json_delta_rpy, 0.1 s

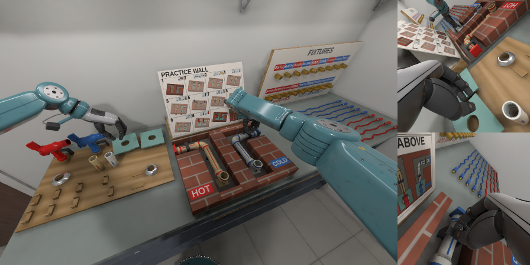R 645 -252 63, -1 -3 -100, 27 -96 3, 0, tips 16 41 123, 23 53 125, 5 46 123. L 542 338 123, 0 -1 -100, -36 93 0, 11, tips 15 -34 124, 24 -60 125, 6 -60 125. Base. Head 0 43. Camera 154 0 510, 73 0 -68, 0 -100 0

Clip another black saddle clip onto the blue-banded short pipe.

{"right": {"position": {"x": 0.2, "y": -0.2, "z": 9.7}, "rotation": {"roll": 0.2, "pitch": -0.1, "yaw": 0.2}, "thumb": {"thumb_x": -0.5, "thumb_y": -2.7, "thumb_z": 1.4}, "index": {"index_x": 0.8, "index_y": 2.6, "index_z": 1.0}, "middle": {"middle_x": 0.2, "middle_y": 1.7, "middle_z": 0.3}}}
